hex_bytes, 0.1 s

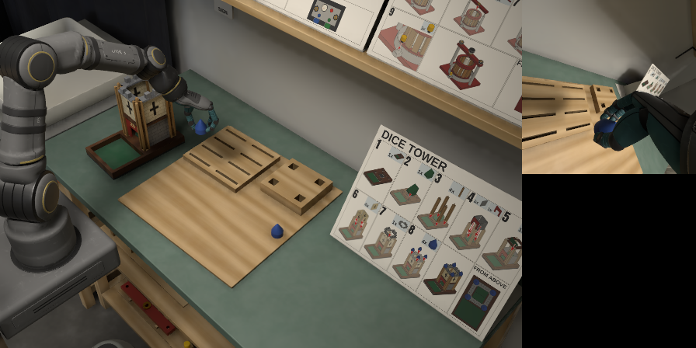R -152 929 1181, 0 100 0, 100 0 -8, 20, tips 13 21 104, 20 53 106, 5 55 105. Base. Camera 1119, 0 68 73, 100 0 0

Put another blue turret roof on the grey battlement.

8AE6EE7A6800800800EE1800800800800800800800800800800800800
